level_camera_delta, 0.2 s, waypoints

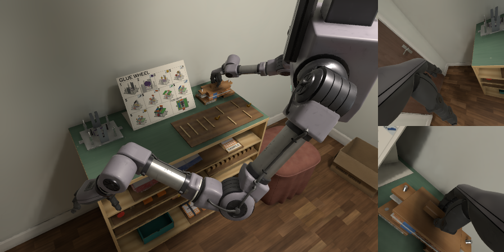R 181 867 1419, 0 100 2, -62 -1 78, 16, tips 16 31 124, 22 63 125, 5 62 124, -12 60 122, -31 59 110. L -271 698 438, 0 100 0, 96 0 -26, 96, tips 15 12 123, 26 -105 124, 5 -106 125, -16 -106 122, -40 -102 103. Base. Camera 954, 0 65 76, 100 -1 0

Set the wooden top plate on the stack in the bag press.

R500502497500500500485t503525490i499485495m500494497r500498499l500500500 L500500500 B500500500
